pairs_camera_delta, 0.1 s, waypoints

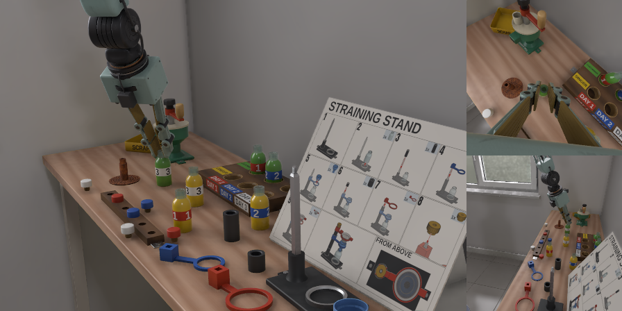R -177 -23 1711, 22 73 65, 92 7 -39, 21. Base. Camera 554, -5 -96 -28

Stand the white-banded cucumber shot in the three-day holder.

position x=+19 y=-24 z=-28 rotation rx=+0.0 ry=+0.1 rz=-0.2 grip=-21 | base forward=+0 left=+0 turn_left=+0.0
